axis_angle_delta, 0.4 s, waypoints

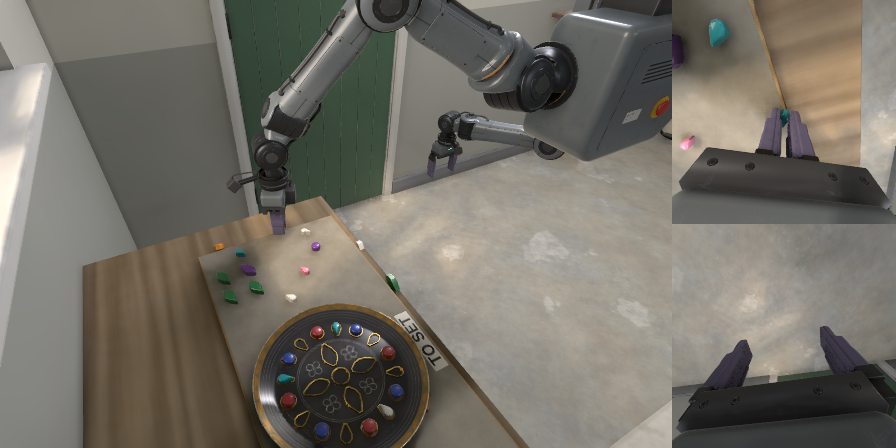R 529 -81 577, 0 0 -100, 0 100 0, 94. L 228 710 811, 0 0 -100, 88 -47 0, 13. Base. Camera -474 922 1410, 68 -36 -64, -47 -88 -1

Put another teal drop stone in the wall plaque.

right position: 0.0 0.0 0.0
left position: -1.9 0.3 3.1; rotation: 0.02 -0.01 1.00 5.3; gripper: 1.1
base: 0.0 0.0 0.0
